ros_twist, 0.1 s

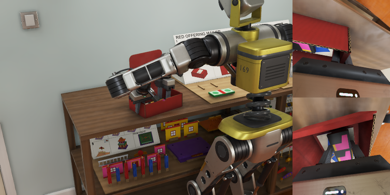R 455 130 35, -1 8 -100, -99 -12 0, 56. L 433 281 23, 34 4 -94, -12 99 0, 9. Base. Camera -946 897 718, 83 -40 -38, -45 -89 -4

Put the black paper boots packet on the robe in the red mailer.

right_twist: {linear: {x: 0.000, y: 0.000, z: -0.022}, angular: {x: -0.01, y: 0.02, z: 0.01}}
right_gripper: {position: 0.072}
left_twist: {linear: {x: 0.000, y: 0.000, z: 0.000}, angular: {x: 0.00, y: 0.00, z: 0.00}}
left_gripper: {position: 0.000}
cmd_vel: {linear: {x: 0.000, y: 0.000}, angular: {z: 0.00}}
